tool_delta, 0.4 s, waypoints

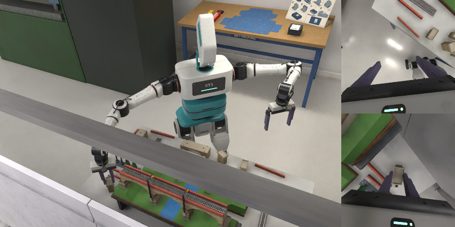R -453 1370 1061, 0 100 0, -98 0 -20, 37. L 522 1223 1284, 0 100 0, -97 0 -23, 128. Base. Camera 1444, -5 64 76, 100 8 0

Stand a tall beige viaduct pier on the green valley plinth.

R500500468500500500494 B500500500
